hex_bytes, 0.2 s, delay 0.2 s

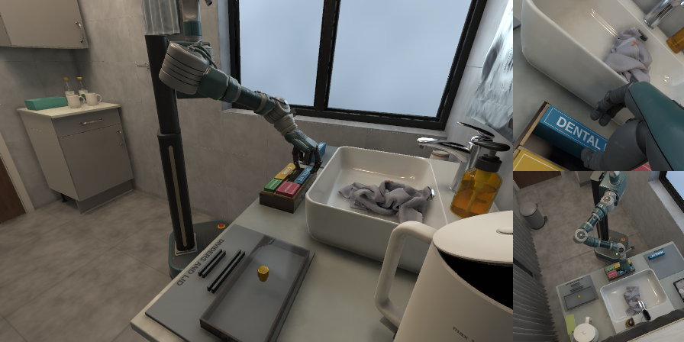R 172 344 778, 4 100 -3, 88 -5 -48, 37, tips 15 21 124, 23 73 126, 7 73 126, -9 38 60, -21 40 54. Base. Camera 426, 0 42 91, 100 0 0

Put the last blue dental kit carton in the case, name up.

9EC7D777550B7BC7F38F08008008008008008008008008008008008007FE80A80D800800800
